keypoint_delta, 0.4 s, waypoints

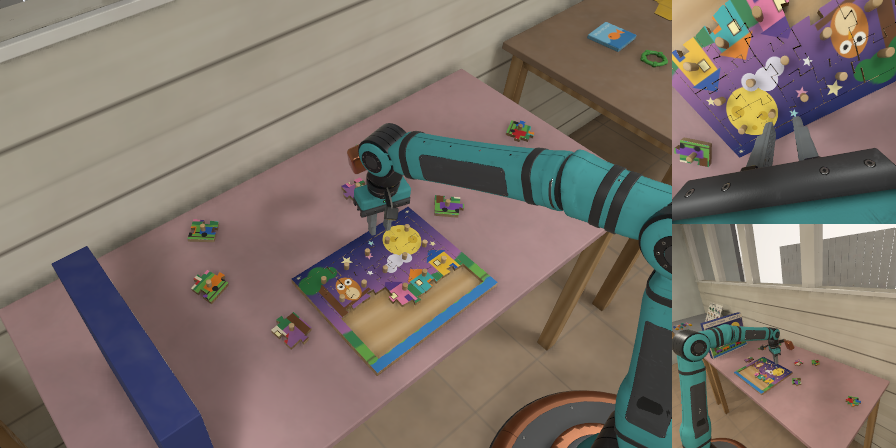R 100 1028 885, 1 100 0, -93 0 -37, 26. Camera 1099, 0 76 66, 100 0 0

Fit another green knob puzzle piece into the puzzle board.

R447502639484501520511500483
